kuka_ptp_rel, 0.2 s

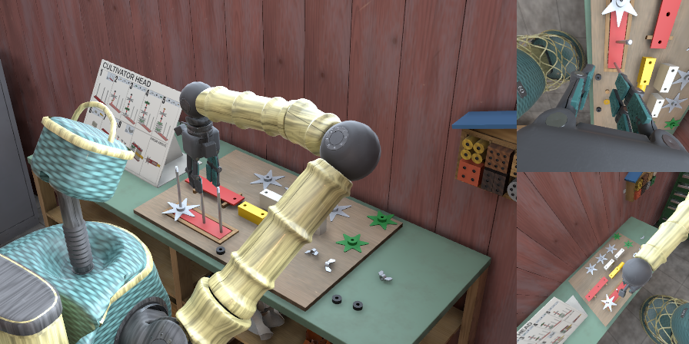R joints 135 23 77 114 -50 -80 13, 515 81 213, 0 0 -100, 94 -34 0, 38. Torso joints 472. Camera -588 -949 1194, 67 52 -54, 60 -80 -3

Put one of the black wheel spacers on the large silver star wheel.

PTP_REL {A1 0.28, A2 3.78, A3 -2.16, A4 5.35, A5 -1.55, A6 2.22, A7 3.15}
